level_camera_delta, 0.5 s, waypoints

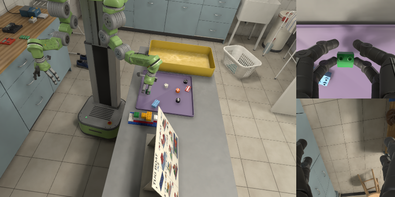R -609 937 1047, 0 100 0, 97 0 -24, 126, tips 18 -74 147, 18 74 147, -18 74 147, -18 -74 147. L 63 982 1042, -16 99 2, 14 0 99, 23, tips 18 19 147, 18 -19 147, -18 -22 148, -18 22 148. Base. Camera 1044, 6 71 70, 100 -8 0

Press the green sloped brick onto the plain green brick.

R500500500500500500500 L498489445491587485501t500500499i500500500m500511496r500489496 B500500500
